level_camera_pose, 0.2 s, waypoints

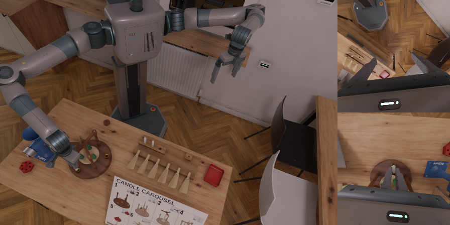R -376 1076 427, 0 100 0, -89 0 46, 13. L 371 779 827, 0 100 0, 90 0 44, 128. Base. Camera 1185, 8 80 59, 100 -10 0
R406769357500600500411500546013 L593695457500600500590500544128 B500500500

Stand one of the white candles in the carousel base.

R406769357500600500411500546009
